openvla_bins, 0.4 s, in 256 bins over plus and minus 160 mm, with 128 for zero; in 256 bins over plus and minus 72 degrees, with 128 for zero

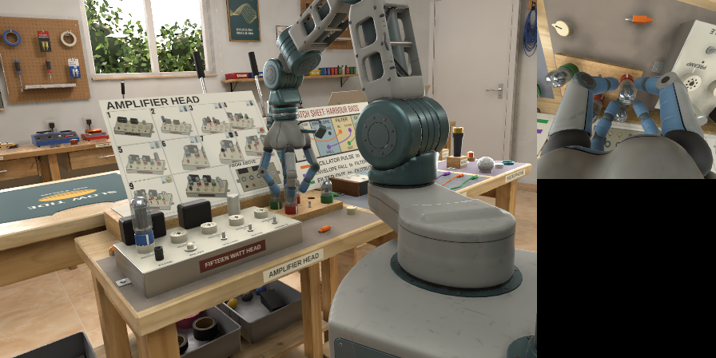R 50 19 931, 7 97 21, -100 8 -4, 42, tips 0 -30 158, 31 0 158, 0 31 158, -30 0 157. Base. Camera 306, -7 -97 -22

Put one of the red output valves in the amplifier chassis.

128 128 128 128 128 128 47 128 133 128 123 128 128 128 122 128 132 128 129 128 128 128
